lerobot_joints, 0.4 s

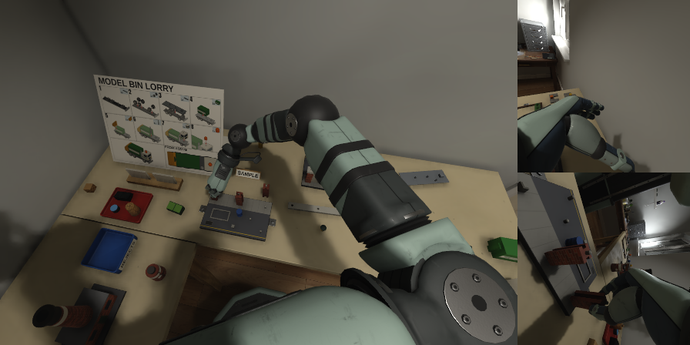R joints 94 -1 11 59 -48 -46 -123, 492 5 915, 21 42 -88, -86 51 4, 7, tips 12 26 105, 13 54 106, 5 37 53, -9 36 47. L joints 168 -1 -4 139 54 -9 143, 362 452 1242, 66 55 -51, 72 -65 24, 81, tips 13 10 103, 18 -89 104, 3 -89 105, -11 -90 102. Torso joints 845. Base. Head -18 57. Camera 121 -21 1564, 51 -17 -84, -31 -95 0
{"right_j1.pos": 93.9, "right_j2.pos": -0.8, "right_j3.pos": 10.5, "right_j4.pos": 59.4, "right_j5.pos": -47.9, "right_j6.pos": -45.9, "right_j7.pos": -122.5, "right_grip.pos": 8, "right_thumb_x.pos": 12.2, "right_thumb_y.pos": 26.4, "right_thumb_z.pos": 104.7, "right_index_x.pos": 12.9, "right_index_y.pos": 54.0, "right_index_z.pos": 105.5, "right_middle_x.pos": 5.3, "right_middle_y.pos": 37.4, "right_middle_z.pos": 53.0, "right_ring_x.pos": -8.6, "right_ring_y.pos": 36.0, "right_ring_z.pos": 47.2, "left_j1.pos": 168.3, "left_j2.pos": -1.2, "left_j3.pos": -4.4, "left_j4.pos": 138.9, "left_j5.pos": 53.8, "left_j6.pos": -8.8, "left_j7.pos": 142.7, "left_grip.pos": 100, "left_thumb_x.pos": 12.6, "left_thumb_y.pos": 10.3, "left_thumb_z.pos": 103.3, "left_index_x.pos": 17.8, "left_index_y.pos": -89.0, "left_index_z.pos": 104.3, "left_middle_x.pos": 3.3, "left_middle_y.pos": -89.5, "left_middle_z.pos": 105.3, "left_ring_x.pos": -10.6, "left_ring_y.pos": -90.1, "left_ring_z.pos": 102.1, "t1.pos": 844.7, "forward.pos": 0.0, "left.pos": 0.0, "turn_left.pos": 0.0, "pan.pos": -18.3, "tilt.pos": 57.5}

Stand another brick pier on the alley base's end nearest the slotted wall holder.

{"right_j1.pos": 93.3, "right_j2.pos": -0.8, "right_j3.pos": 10.5, "right_j4.pos": 58.9, "right_j5.pos": -47.8, "right_j6.pos": -45.9, "right_j7.pos": -122.6, "right_grip.pos": 0, "right_thumb_x.pos": 13.5, "right_thumb_y.pos": 38.4, "right_thumb_z.pos": 101.4, "right_index_x.pos": 14.6, "right_index_y.pos": 42.1, "right_index_z.pos": 101.2, "right_middle_x.pos": 5.3, "right_middle_y.pos": 37.5, "right_middle_z.pos": 53.0, "right_ring_x.pos": -8.6, "right_ring_y.pos": 36.0, "right_ring_z.pos": 47.2, "left_j1.pos": 168.3, "left_j2.pos": -1.2, "left_j3.pos": -4.4, "left_j4.pos": 138.9, "left_j5.pos": 53.8, "left_j6.pos": -8.8, "left_j7.pos": 142.7, "left_grip.pos": 100, "left_thumb_x.pos": 12.6, "left_thumb_y.pos": 10.3, "left_thumb_z.pos": 103.3, "left_index_x.pos": 17.8, "left_index_y.pos": -89.0, "left_index_z.pos": 104.3, "left_middle_x.pos": 3.3, "left_middle_y.pos": -89.5, "left_middle_z.pos": 105.3, "left_ring_x.pos": -10.6, "left_ring_y.pos": -90.1, "left_ring_z.pos": 102.1, "t1.pos": 844.6, "forward.pos": -0.2, "left.pos": 0.1, "turn_left.pos": 0.0, "pan.pos": -18.2, "tilt.pos": 57.5}
